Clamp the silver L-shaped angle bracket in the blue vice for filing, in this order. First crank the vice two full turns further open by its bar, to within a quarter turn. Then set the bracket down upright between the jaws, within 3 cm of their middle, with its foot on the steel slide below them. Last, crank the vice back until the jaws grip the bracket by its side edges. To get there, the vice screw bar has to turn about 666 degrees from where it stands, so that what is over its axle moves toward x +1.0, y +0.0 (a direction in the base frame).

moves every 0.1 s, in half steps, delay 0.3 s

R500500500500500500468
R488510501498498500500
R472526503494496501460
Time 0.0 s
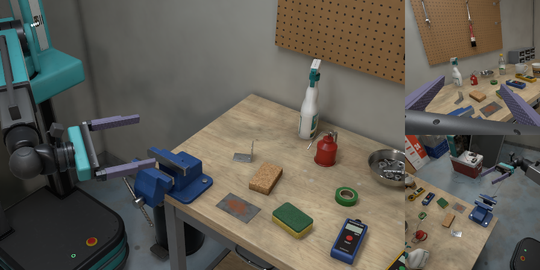C536 R460669477592507538534530411128e386663474

R450544506488492501460
R432558508484488502460
R424568509482488502460
R424576509480486502460
R431582510478486502460
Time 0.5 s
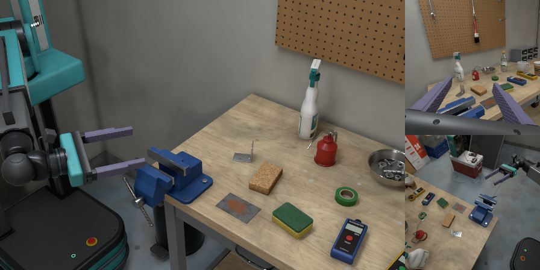C536 R451678479590511542539524411076e379668473

R441590511478486502464
R455596511480486502500
R467596510480486502500
R479582508484488502500
R489560505488492501500
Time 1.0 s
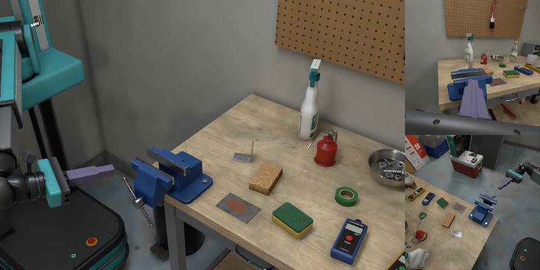C536 R433701481585520549549507413000e368682471

R494536503492494503500
hold
hold
hold
R502502502
